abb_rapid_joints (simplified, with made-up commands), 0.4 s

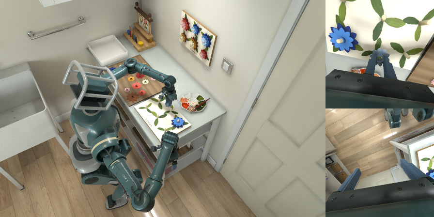R joints 113 80 -91 124 -74 106 -135, 330 -337 182, 0 1 -100, -1 100 1, 110. L joints 94 22 -89 80 93 -93 71, 517 81 102, -1 0 -100, -22 98 0, 21. Torso joints 301. Base. Camera 56 -840 1335, 26 57 -78, 92 -39 2
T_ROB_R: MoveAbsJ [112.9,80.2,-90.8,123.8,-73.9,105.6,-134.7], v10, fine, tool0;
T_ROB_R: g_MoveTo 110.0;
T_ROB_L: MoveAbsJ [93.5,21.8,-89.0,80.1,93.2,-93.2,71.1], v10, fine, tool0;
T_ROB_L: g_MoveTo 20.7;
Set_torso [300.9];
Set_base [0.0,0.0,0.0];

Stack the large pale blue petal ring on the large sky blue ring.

T_ROB_R: MoveAbsJ [112.9,80.1,-90.8,123.8,-73.8,105.6,-134.6], v10, fine, tool0;
T_ROB_L: MoveAbsJ [92.9,8.1,-88.0,67.5,91.8,-93.3,72.6], v200, fine, tool0;
T_ROB_L: g_MoveTo 15.9;
Set_base [0.0,-0.1,0.0];
